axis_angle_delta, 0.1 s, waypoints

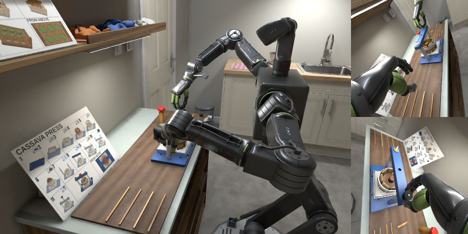R 463 -108 219, 0 1 -100, 61 79 1, 22, tips 14 25 124, 24 61 125, 6 62 126, -10 42 56, -22 41 51. L 392 333 238, 15 -21 -97, -56 79 -26, 35, tips 15 -22 124, 24 -72 125, 6 -72 125, -10 -40 66, -21 -39 60. Base. Camera 164 1076 699, 24 -88 -40, -96 -27 0

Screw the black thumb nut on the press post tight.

right position: -0.2 -0.1 0.0; rotation: -0.01 0.01 -1.00 12.5; gripper: 0.7; thumb: 0.3 1.3 -0.3; index: -0.1 -0.6 -0.2; middle: 0.0 -0.8 -0.3; ring: 0.1 0.0 0.0; little: 0.0 0.0 0.0
left position: 0.0 0.0 0.0; rotation: 0.99 0.08 -0.09 0.5; gripper: 3.6; thumb: 0.0 0.0 0.0; index: 0.1 -0.1 0.0; ring: 0.0 0.0 0.0; little: 0.1 0.0 -0.1
base: 0.0 0.0 0.0
